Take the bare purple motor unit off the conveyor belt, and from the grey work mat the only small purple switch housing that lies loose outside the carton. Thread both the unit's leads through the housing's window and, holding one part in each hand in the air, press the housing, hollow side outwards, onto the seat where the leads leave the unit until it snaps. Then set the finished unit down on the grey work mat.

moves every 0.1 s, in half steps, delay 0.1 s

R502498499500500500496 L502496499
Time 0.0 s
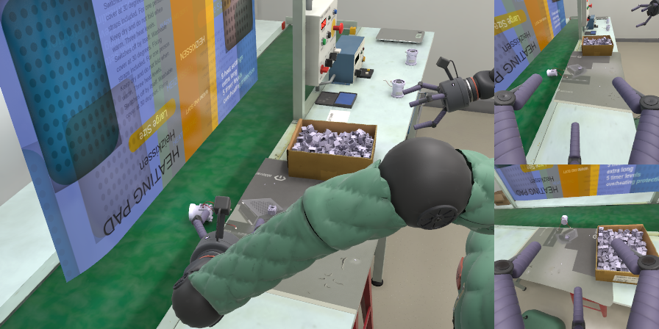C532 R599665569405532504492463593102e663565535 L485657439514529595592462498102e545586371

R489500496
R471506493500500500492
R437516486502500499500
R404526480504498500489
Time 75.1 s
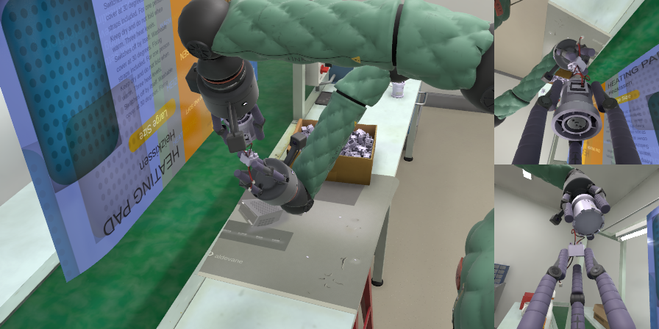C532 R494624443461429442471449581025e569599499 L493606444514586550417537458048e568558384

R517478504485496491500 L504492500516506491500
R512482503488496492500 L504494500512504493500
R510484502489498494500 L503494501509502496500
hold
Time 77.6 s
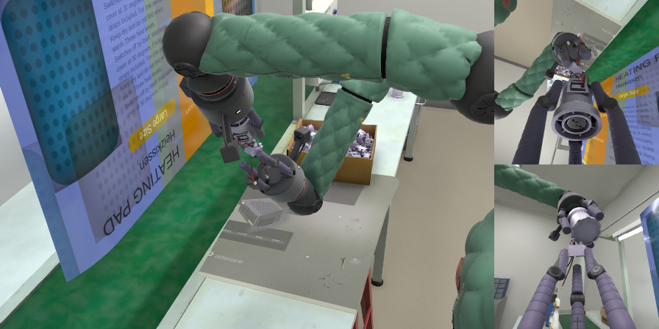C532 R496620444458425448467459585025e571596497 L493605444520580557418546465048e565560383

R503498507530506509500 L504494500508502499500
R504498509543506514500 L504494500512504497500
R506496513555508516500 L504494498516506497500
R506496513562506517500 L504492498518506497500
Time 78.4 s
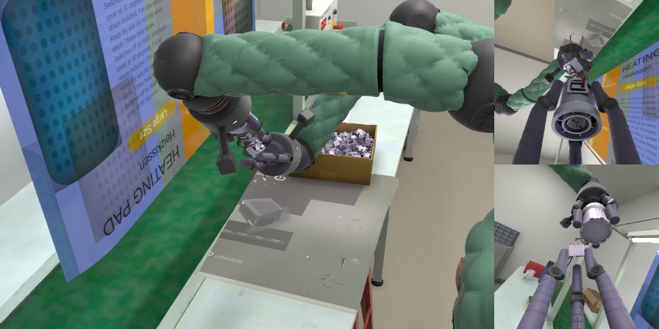C532 R496620446463453420479420556025e579586508 L493604443525570567418553477048e563562381

R507492510565494515500 L504492498519506494500
R505492511563492514500 L504492498517506495500
R505490511562490513500 L504494498517506495500
R504490509557488511500 L504494498515506496500
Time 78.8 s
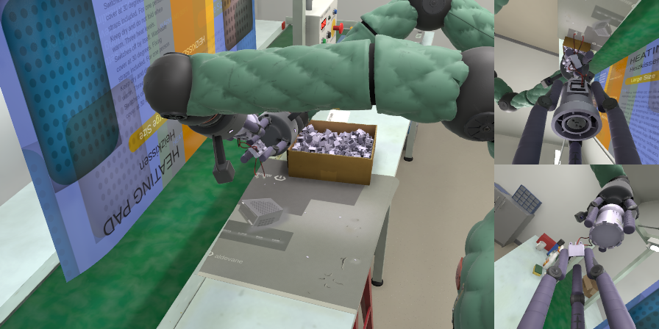C532 R497619447469483407487403522025e587577511 L493604443530561573419557486048e561564380

R505492507545490509500 L504496500514504496500
R503494503533492506500 L504496500509502496500
hold
hold
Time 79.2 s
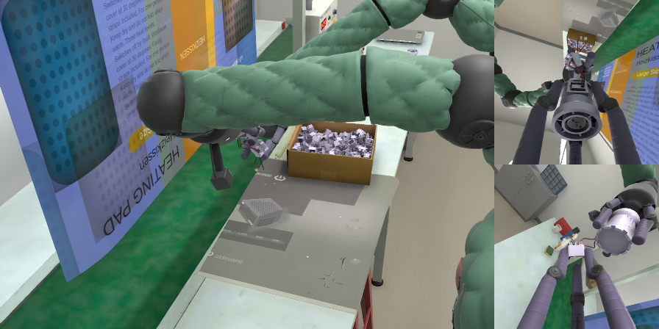C532 R497619448475510404491401492025e591572510 L493603442534554577421561493048e559566379

hold
R503496503
hold
hold
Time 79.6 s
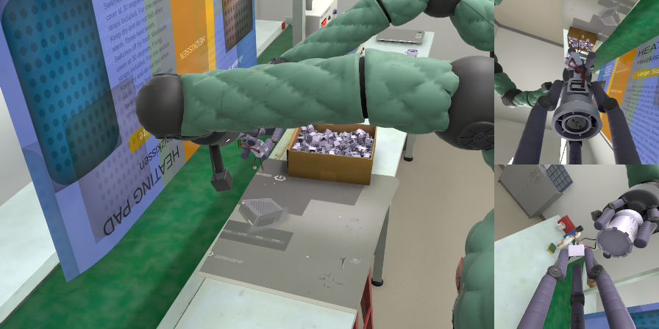C532 R497618448475512404491401490025e591572510 L493603442534553577421561493048e559566379

hold
hold
hold
hold
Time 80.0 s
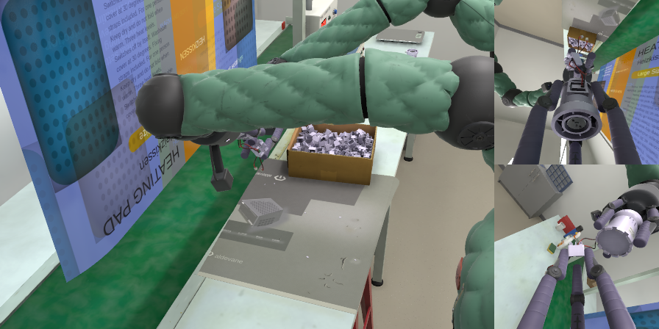C532 R497618448475512404491401490025e591572510 L493603442534553577421561493048e559566379

hold
hold
hold
hold
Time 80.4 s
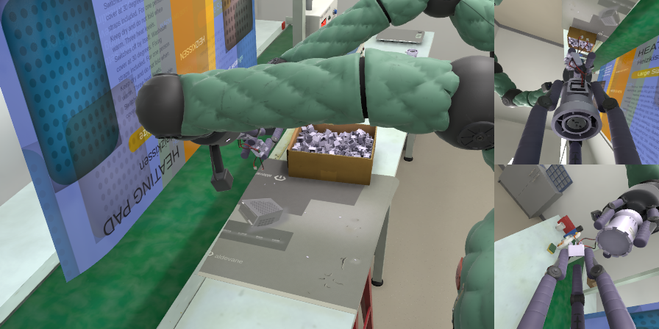C532 R497618448475512404491401490025e591572510 L493603442534553577421561493048e559566379

hold
hold
hold
R505498502
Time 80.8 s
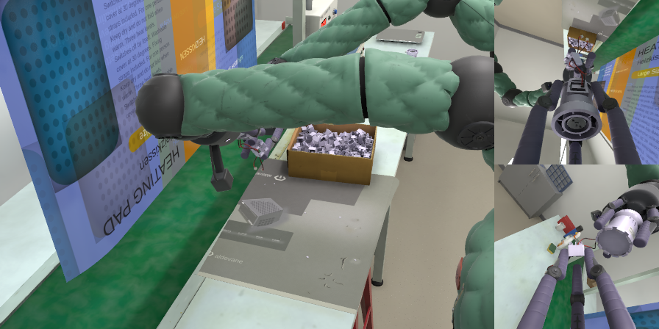C532 R497618448475512404491401490025e591572510 L493603442534553577421561493048e559566379

R507500501
R510504502
R512506503
R512508503
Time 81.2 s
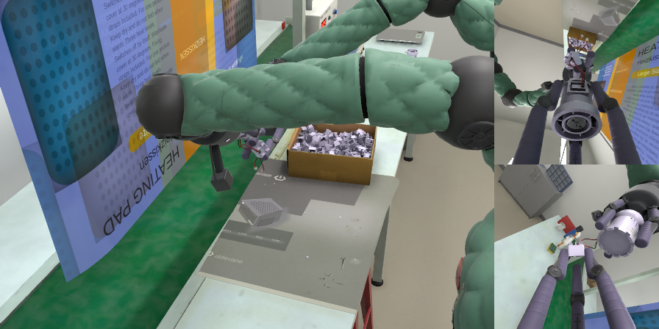C532 R497619448475512404491401490025e591572511 L493603442534553577421561493048e559566379

R512508503
R512508503
R512508503
R512506503
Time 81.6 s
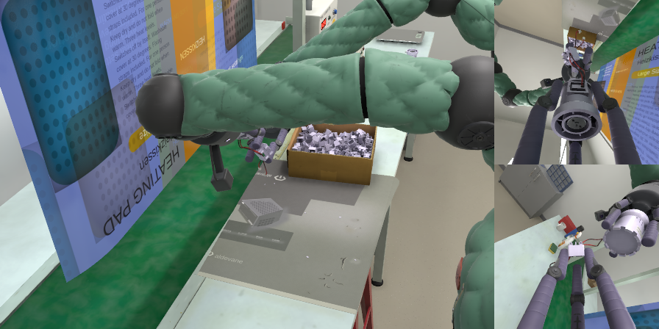C532 R499621449475512404491401490025e592572511 L493603442534553577421561493048e559566379

R510504502
hold
hold
hold
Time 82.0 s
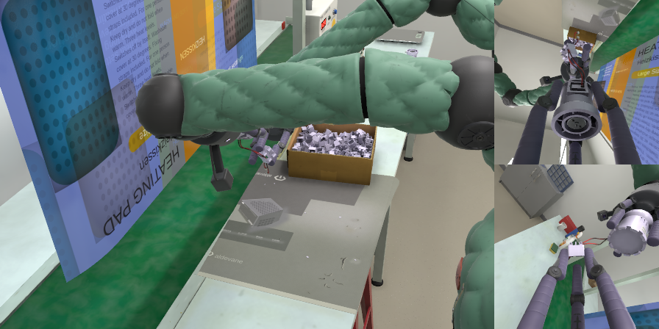C532 R500622449475512404491401490025e592572511 L493603442534553577421561493048e559566379

hold
hold
hold
hold
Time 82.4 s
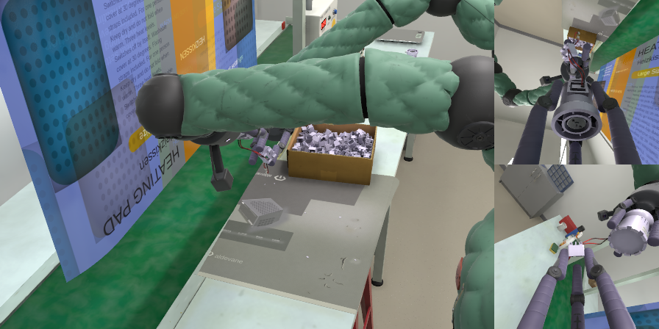C532 R500622449475512404491401490025e592572512 L493603442534553577421561493048e559566379

hold
hold
hold
hold
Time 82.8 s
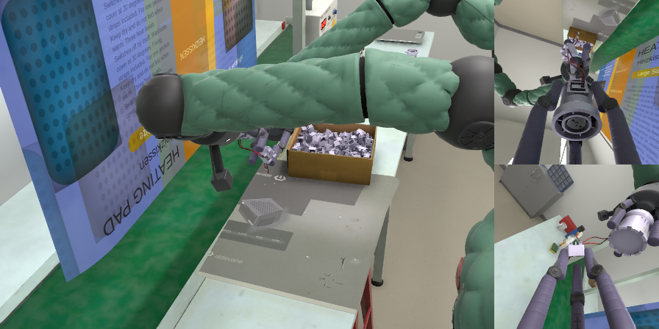C532 R500622449475512404491401490025e592572511 L493603442534553577421561493048e559566379

hold
hold
hold
hold
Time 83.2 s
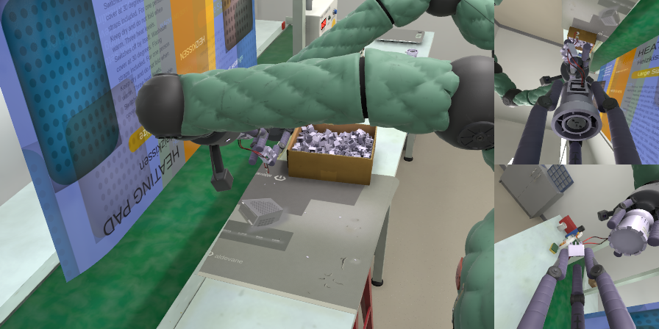C532 R500622449475512404491401490025e592572511 L493603442534553577421561493048e559566379

hold
hold
hold
hold
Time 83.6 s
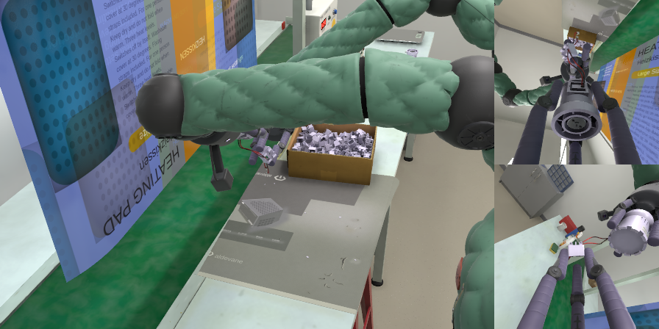C532 R500622449475512404491401490025e592572511 L493603442534553577421561493048e559566379

R505496502493504499500 L503496501502500499500
R507496501482508494500 L503496501506500498500
R510494502467516488500 L502494499508498494500
R512492502451522482500 L502494499511496491500
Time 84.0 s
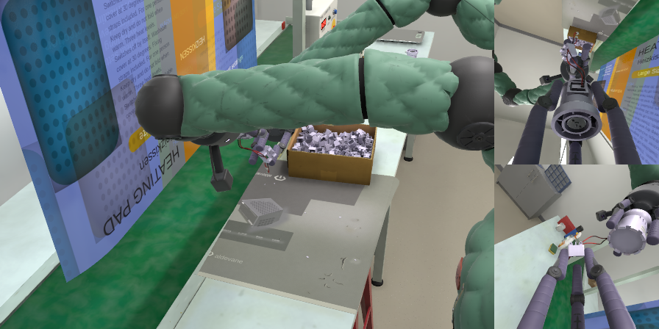C532 R500622449474509404490401494025e592572512 L493603442534552578421562493048e558566379

R512492503440524478500 L502494499512494488500
R512492502435524476500 L500494500513492486500
R511490500431524475500 L499494498513492486500
R510490498431522475500 L499494498516492487500
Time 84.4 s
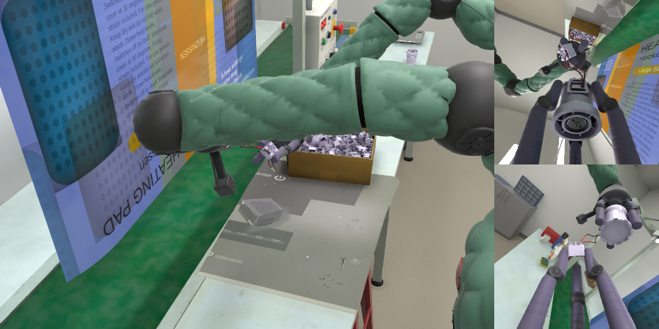C532 R502621449460480411479407531025e591575513 L492603442535543583427568496048e558567378

R508488494430520473500 L499494498516492487500
R508488494430516473500 L501494497514492487500
R508486492430514473500 L501494497514492487500
R508486492433512476500 L500494500512494488500
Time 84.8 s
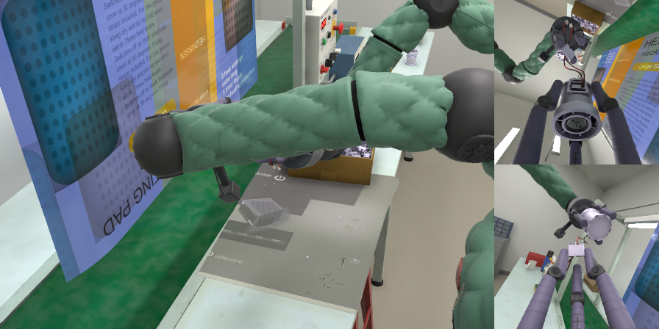C532 R503620448447457427472427563025e588578509 L492602442534534587432573498048e557568376

R506488493444508481500 L500494500511494491500
R505490496460506487500 L503496501508496492500
R504494498477504492500 L503496501
R504494500489502496500
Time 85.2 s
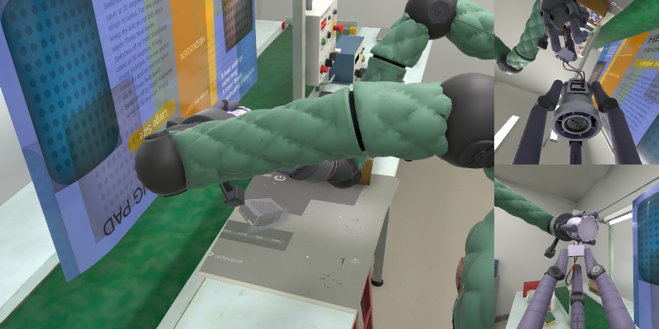C532 R503618446438443447469456584025e584580502 L491602441533526591436577501048e557569375

hold
hold
hold
hold
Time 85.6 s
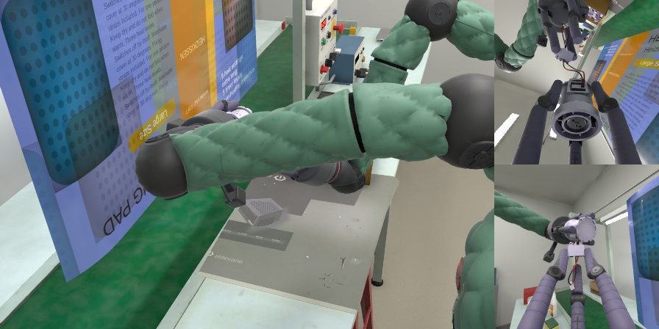C532 R504618446436441450469460586025e584580501 L491602441533526591437578501048e557569375

hold
hold
hold
hold
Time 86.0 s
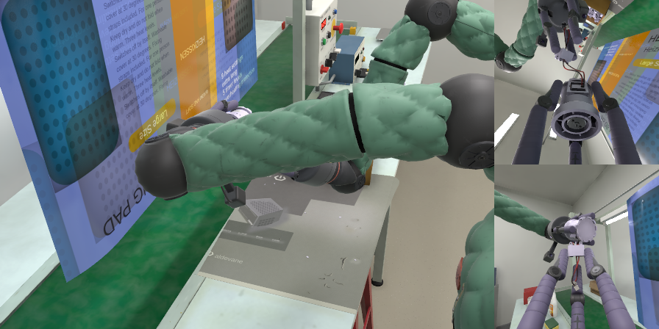C532 R504618446436441450469460586025e584580501 L491602441533526591437578501048e557569375

hold
hold
hold
hold
